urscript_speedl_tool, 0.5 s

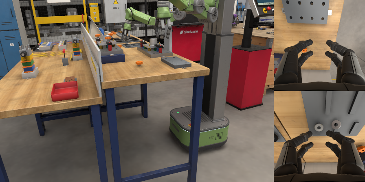R -127 289 2091, -25 97 -7, 28 0 -96, 37, tips 18 -26 147, 18 26 147, -18 26 146, -18 -26 147. L 138 156 1225, 0 100 0, 28 0 -96, 36, tips 19 26 147, 18 -26 147, -18 -26 147, -18 26 147. Base. Camera 1225, -1 37 93, 100 4 0

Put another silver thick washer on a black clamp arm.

speedl(in_tool([0.013, 0.000, 0.048, 0.00, -0.01, 0.01]), a=5) # right
rq_move(181) # right
set_thumb([0.000, 0.000, 0.000]) # right
set_index([0.000, 0.000, 0.000]) # right
set_middle([0.000, 0.000, 0.000]) # right
set_ring([0.000, 0.000, 0.000]) # right
speedl(in_tool([0.000, 0.000, 0.000, 0.00, 0.00, 0.00]), a=5) # left
rq_move(182) # left
set_thumb([0.000, 0.000, 0.000]) # left
set_index([0.000, 0.000, 0.000]) # left
set_middle([0.000, 0.000, 0.000]) # left
set_ring([0.000, 0.000, 0.000]) # left
set_base([0.000, 0.000, 0.000])
